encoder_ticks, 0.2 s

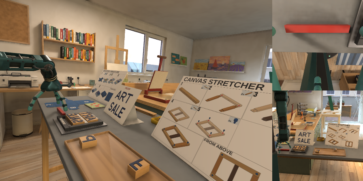R joints -54 -9 100 30 -64 128, 215 266 45, 0 0 -100, 14 -99 0, 148, tips 0 -95 146, 82 48 146, -82 48 146. Torso joints 834. Base. Camera 635 -498 271, 4 99 -14, 100 -3 7
1437,1948,3185,2389,1323,3510,148,0,-95,146,82,48,146,-82,48,146,834,0,0,2048

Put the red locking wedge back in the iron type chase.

1437,1949,3144,2400,1358,3487,148,0,-95,145,83,48,146,-83,48,146,834,0,0,2048
